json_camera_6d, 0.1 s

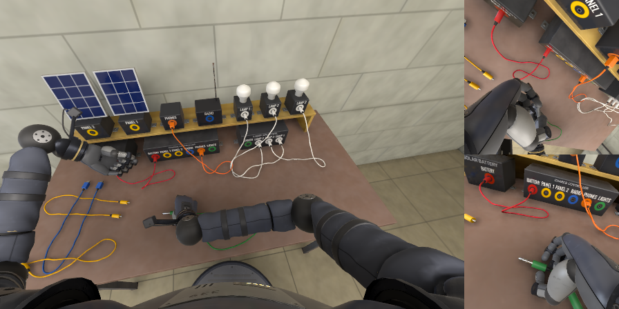R -209 219 662, -42 56 72, -3 -80 60, 11, tips 17 29 106, 18 66 108, 6 44 74, -10 40 66, -21 40 59. L -304 20 575, 97 16 20, 25 -38 -89, 7, tips 17 -31 106, 18 -63 108, 6 -44 74, -10 -41 66, -21 -39 59. Base. Head 0 53. Camera 656, 0 -61 -80
{"right": {"position": [-0.209, 0.219, 0.662], "rotation": [-0.905, -0.229, -0.357, -0.035, -0.799, 0.601], "gripper": 0.011, "thumb": [0.017, 0.029, 0.106], "index": [0.018, 0.066, 0.108], "middle": [0.006, 0.044, 0.074], "ring": [-0.010, 0.040, 0.066], "little": [-0.021, 0.040, 0.059]}, "left": {"position": [-0.304, 0.020, 0.575], "rotation": [0.067, -0.913, 0.403, 0.248, -0.376, -0.893], "gripper": 0.007, "thumb": [0.017, -0.031, 0.106], "index": [0.018, -0.063, 0.108], "middle": [0.006, -0.044, 0.074], "ring": [-0.010, -0.041, 0.066], "little": [-0.021, -0.039, 0.059]}, "base": [0.000, 0.000, 0.000], "head": [0.000, 0.920]}

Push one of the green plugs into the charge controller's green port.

{"right": {"position": [-0.209, 0.219, 0.663], "rotation": [-0.906, -0.229, -0.357, -0.034, -0.799, 0.600], "gripper": 0.005, "thumb": [0.017, 0.033, 0.107], "index": [0.018, 0.061, 0.108], "middle": [0.006, 0.044, 0.074], "ring": [-0.010, 0.040, 0.066], "little": [-0.021, 0.040, 0.059]}, "left": {"position": [-0.304, 0.020, 0.576], "rotation": [0.067, -0.913, 0.403, 0.248, -0.377, -0.893], "gripper": 0.007, "thumb": [0.017, -0.031, 0.106], "index": [0.018, -0.063, 0.108], "middle": [0.006, -0.044, 0.074], "ring": [-0.010, -0.041, 0.066], "little": [-0.022, -0.039, 0.059]}, "base": [0.000, 0.000, 0.000], "head": [0.000, 0.920]}
